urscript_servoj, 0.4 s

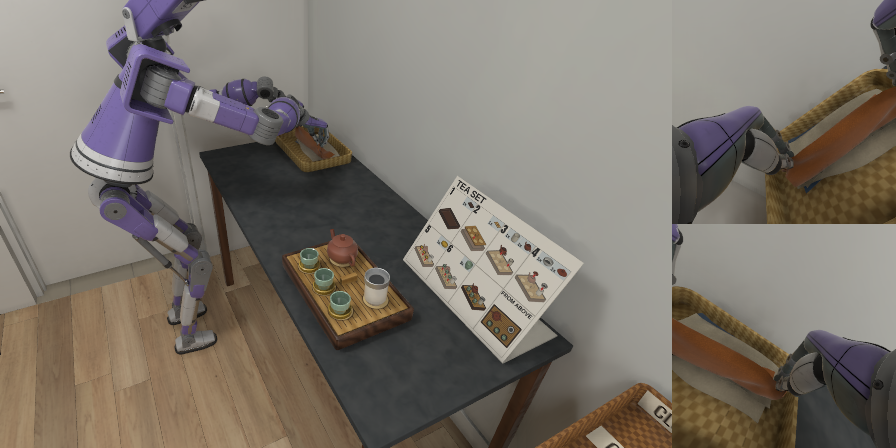R joints 88 19 -82 78 22 -64 72, 640 -23 853, 16 0 -99, 99 -1 16, 0, tips 15 44 125, 22 52 126, 3 49 125, -13 47 121. L joints 56 24 -29 89 14 -63 29, 634 181 856, 19 0 -98, -98 0 -19, 0, tips 16 -41 125, 22 -51 126, 3 -46 123, -12 -47 122. Torso joints 440. Base. Camera -65 -1518 1636, 38 72 -59, 89 -45 3
servoj([1.5426, 0.3317, -1.4337, 1.3684, 0.3809, -1.1185, 1.2600]) # right
rq_move(255) # right
set_thumb([0.015, 0.044, 0.125]) # right
set_index([0.022, 0.052, 0.126]) # right
set_middle([0.003, 0.049, 0.125]) # right
set_ring([-0.013, 0.047, 0.121]) # right
servoj([0.9855, 0.4270, -0.5045, 1.5589, 0.2410, -1.1074, 0.5026]) # left
rq_move(255) # left
set_thumb([0.016, -0.041, 0.125]) # left
set_index([0.022, -0.051, 0.126]) # left
set_middle([0.003, -0.046, 0.123]) # left
set_ring([-0.012, -0.047, 0.122]) # left
set_torso([0.440])
set_base([0.000, 0.000, 0.0000])

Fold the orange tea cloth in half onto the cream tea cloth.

servoj([1.5746, 0.3250, -1.4105, 1.3490, 0.3984, -1.1170, 1.2271]) # right
set_thumb([0.021, 0.086, 0.099]) # right
set_index([0.018, 0.024, 0.112]) # right
set_middle([0.005, 0.036, 0.118]) # right
set_ring([-0.013, 0.046, 0.121]) # right
servoj([1.0216, 0.4200, -0.4949, 1.5482, 0.2346, -1.0886, 0.4945]) # left
set_thumb([0.022, -0.084, 0.099]) # left
set_index([0.018, -0.024, 0.111]) # left
set_middle([0.005, -0.039, 0.118]) # left
